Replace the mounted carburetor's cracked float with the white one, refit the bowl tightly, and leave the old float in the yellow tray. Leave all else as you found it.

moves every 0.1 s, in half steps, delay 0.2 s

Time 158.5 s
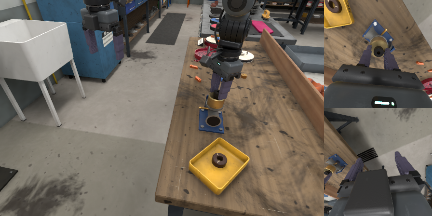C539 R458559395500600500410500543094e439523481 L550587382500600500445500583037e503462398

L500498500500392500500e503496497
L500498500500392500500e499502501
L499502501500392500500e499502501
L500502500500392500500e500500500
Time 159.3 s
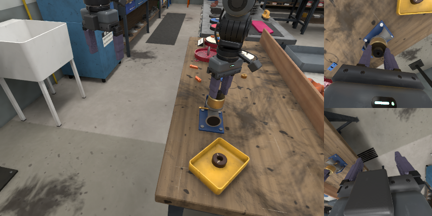C539 R457559395500600500410500543094e439523481 L550588382500600500422500438037e503462397

L500500500500390500500e497504503
L500500500500392500500e499502501
L500500500500392500500e501498499
L500500500500392500500
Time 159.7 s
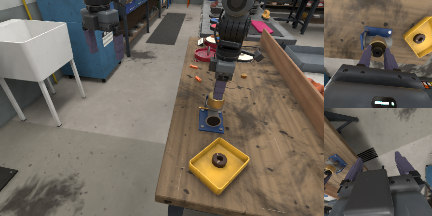C539 R457559395500600500410500543094e439523481 L550588382500600500494500400037e503461398

L500500500500412500500
L500498500500456500500
hold
hold
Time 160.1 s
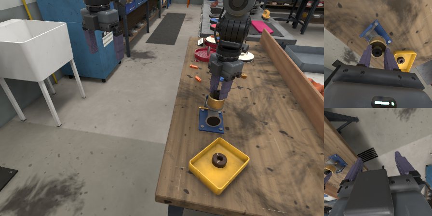C539 R457559395500600500410500543094e439523481 L550587382500600500551500414037e506459395

hold
L499500499500500500463
hold
L500500500
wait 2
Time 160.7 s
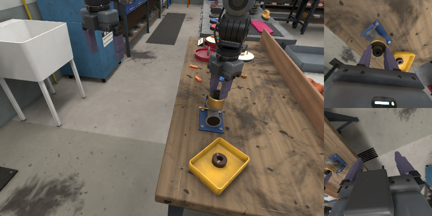C539 R457559395500600500410500543094e439523481 L550587382500600500552500415037e506458395

hold
hold
hold
L503500497499522499500
L503500497499564499500
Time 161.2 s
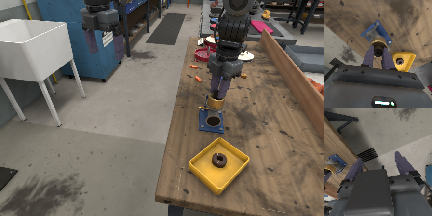C539 R457559395500600500410500543094e439523481 L550587383500600501552501415026e506458395

L503500497500596500500
L503500497500608500500
L503500497500610500500
L503500497500610500500
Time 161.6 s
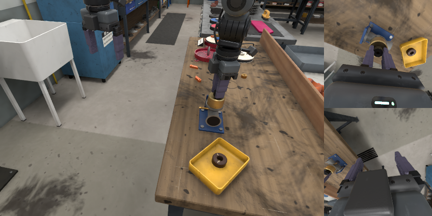C539 R457559396500600500410500543094e439523481 L550587383500600501502501400026e502462398

L503500497500608500500
L503500497500610500500
L503500497500610500500
L503500497500608500500
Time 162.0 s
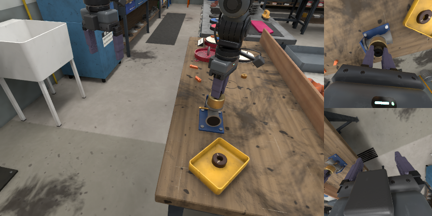C539 R457559395500600500410500543094e439523481 L549588383500600500427500431026e497470404

L503500497500608500500
L503500497500610500500e497514508
L503500497500610500500e501502499
L503500497500608500500e501500499
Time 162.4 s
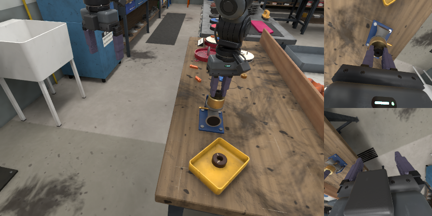C539 R457559396500600500410500543094e439523481 L549588383500600500400500507025e494477410

L503500497500610500500e503500497
L503500497500610500500e503504500
L503500497500608500500e504504499
L503500497500608500500e504504499
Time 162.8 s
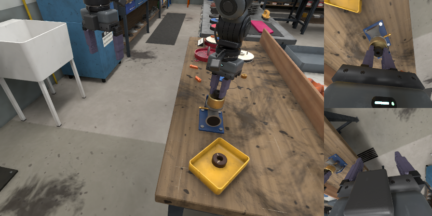C539 R457559395500600500410500543094e439523481 L549588383500600500447500585025e494478410

L503500497500610500500e501502499
L503500497501610499500e504498496
L503500497501608499500e503502500
L503500497501608499500e501500499
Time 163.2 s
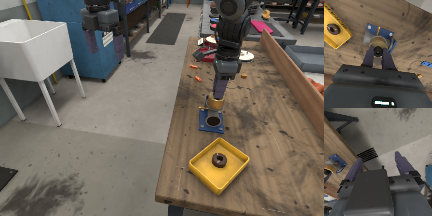C539 R457559395500600500410500543094e439523481 L549588383500600500527500596026e494478410

L503500497501610499500e501502499
L503500497501610499500e501506501
L503500497501608499500e500506503
L503500497501608499500e500504503
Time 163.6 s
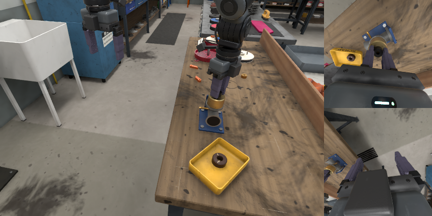C539 R457559395500600500410500543094e439523481 L549588383500600500584500554025e494478410

L503500497499588499500
L503500497499544499500
hold
L503500497499502499500
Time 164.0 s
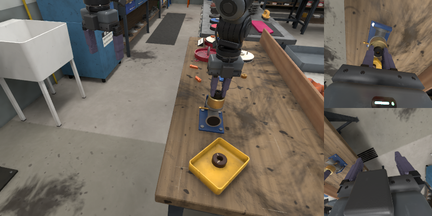C539 R457559395500600500410500543094e439523481 L549588383500600500599500487025e493480411

hold
hold
L501500499500500500500
hold
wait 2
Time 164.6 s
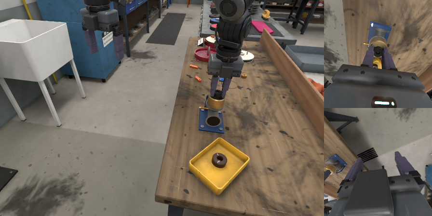C539 R457559395500600500410500543094e439523481 L549588383500600500599500485025e493480411

L501500499500500500511
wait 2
L501500499500498500500
L500500500
hold
L499500501500486500500
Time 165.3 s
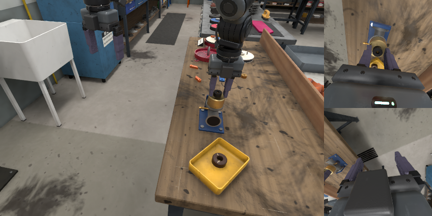C539 R457559395500600500410500543094e439523481 L550588382500600500599500486036e494480411

L501500499499448499500
L503500497499414499500e506474480
L501500499500400500500
L500500500500398500500
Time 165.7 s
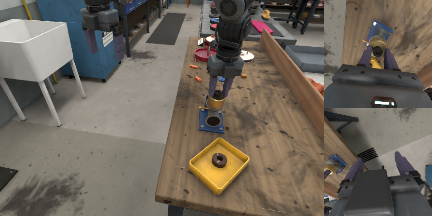C539 R457559395500600500410500543094e439523481 L550588382500600500599500512036e494479411

L500500500500398500500e513468476
L500500500500398500500
L500498500500398500500
L499500501500398500500e520468475
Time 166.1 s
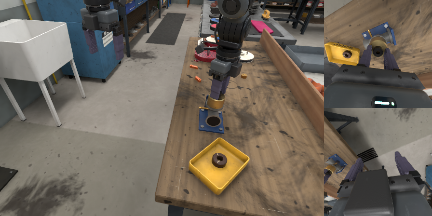C539 R457559395500600500410500543094e439523481 L550588382500600500553500584036e497471404

L500500500500398500500
L501500499500398500500
L500500500500398500500
L500500500500398500500e513484488
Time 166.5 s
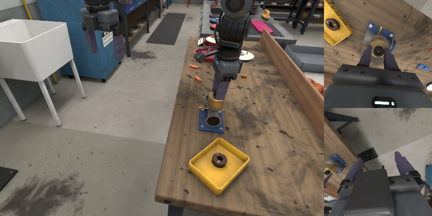C539 R457559395500600500410500543094e439523481 L550588382500600500478500598036e501464399

L500500500500398500500e503496497
L499500501500398500500e497504503
L500500500499398499500e500498500
L500500500499398499500e500498500
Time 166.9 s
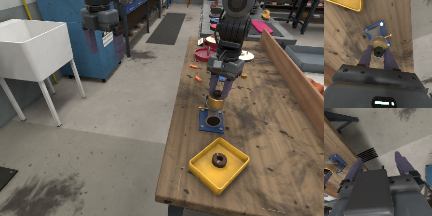C539 R457559395500600500410500543094e439523481 L550588382500600500415500553036e503462398

L500498500500398500500e499502501
L500500500500398500500e499502501
L500500500500398500500e499502501
L500500500500398500500e500500500
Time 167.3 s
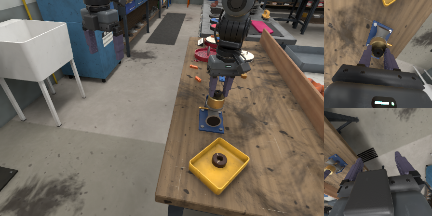C539 R457559395500600500410500543094e439523481 L550588382500600500402500478036e503462398

L500500500500398500500e501498499
L499500499500412500500e497504503
L500500500500450500500
hold
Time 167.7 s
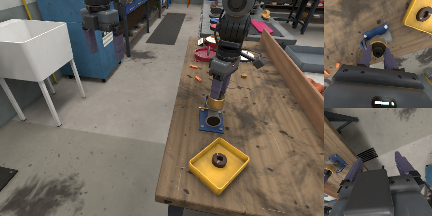C539 R457559395500600500410500543094e439523481 L550588382500600500443500418036e503462398

L501500499499498499500
hold
hold
L500500500500500500463
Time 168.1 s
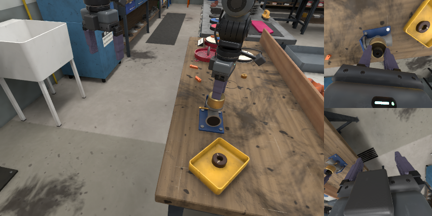C539 R457559395500600500410500543094e439523481 L550588382501600500449500414036e502462398

hold
hold
hold
hold
hold
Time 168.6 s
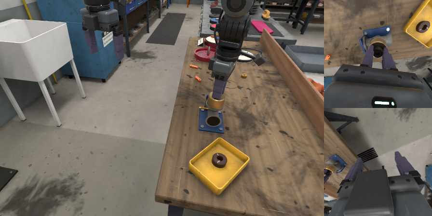C539 R457559395500600500410500543094e439523481 L550588382501600500449500414026e502462398

L499500499500514500500
L499500499500552500500
L500500500500586500500
L500500500501598501500
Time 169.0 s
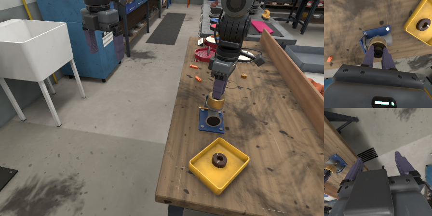C539 R458559395500600500410500543094e439523481 L550588382501600500434500425025e501464399

L500500500501600501500
L501500501500602500500
L501500501500600500500
L501500501500600500500
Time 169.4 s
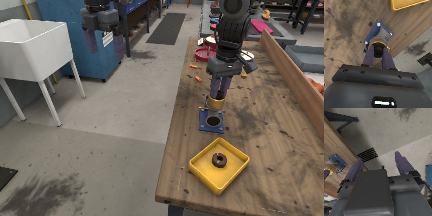C539 R457559395500600500410500543094e439523481 L550588382500600500402500482025e498469403

L503500500500600500500
L504500502500600500500e494524517
L504500502500602500500e498508504
L506500500501602499500e503500497
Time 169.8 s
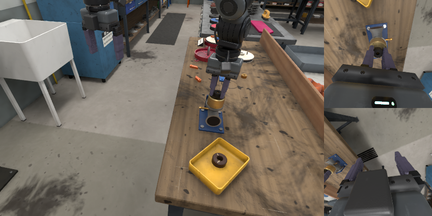C539 R457559395500600500410500543094e439523481 L549588382500600500417500556025e494477409

L506500500501600499500e503500497
L507500499501600499500e503504500
L507500499501600499500e501506501
L507500499501600499500e504500496
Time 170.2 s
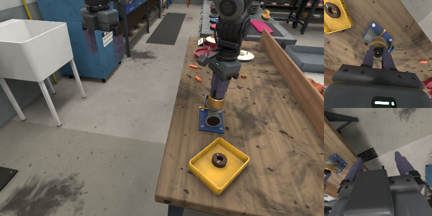C539 R457559395500600500410500543094e439523481 L549588382500600500489500599025e494478410

L506500497501602499500e501502499
L507500496500602500500e503502497
L507500496499600499500e503504500
L506500494499600499500e503498497
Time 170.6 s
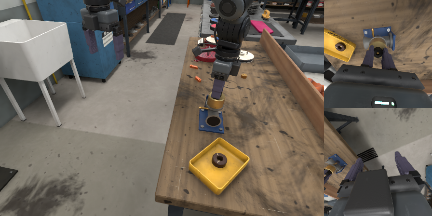C539 R457560396500600500410500543094e439523481 L549588383500600500554500584025e494479410

L506500494499596499500e501504501
L504500493499582499500e501500499
L504500493499566499500e503500497
L503500494499550499500e500500500
